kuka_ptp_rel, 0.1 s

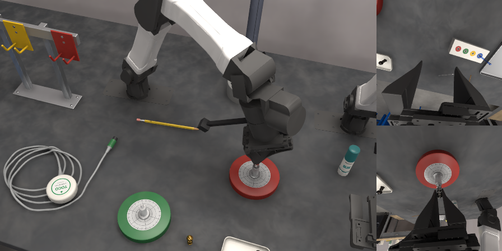R joints 57 25 82 56 78 -36, 282 57 84, -2 35 -94, -100 -8 0, 13. L joints 0 26 75 80 88 0, 397 295 111, -3 -3 -100, 0 100 -3, 75. Camera 814 34 827, -62 -15 -77, -22 97 -2

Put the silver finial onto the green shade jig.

R: PTP_REL {A1 -0.34, A2 2.38, A3 -3.81, A4 5.43, A5 -2.40, A6 -13.13}
R: GRIP(10.5)
